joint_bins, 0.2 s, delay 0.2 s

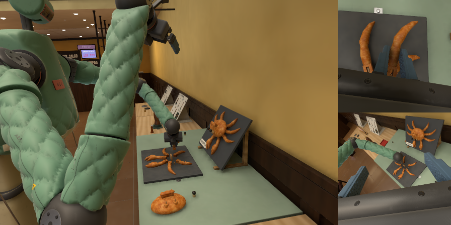R joints 41 43 1 133 -83 86 20, 586 -231 1520, 36 82 -45, 79 -52 -32, 110. L joints 70 43 -104 107 49 -102 -25, 668 288 935, 8 60 -80, 99 -13 0, 20. Torso joints 910. Camera 527 -973 1469, 9 97 -24, 99 -11 -6

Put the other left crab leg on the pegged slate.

128 128 128 128 128 128 128 255 125 130 127 130 126 131 129 42 128
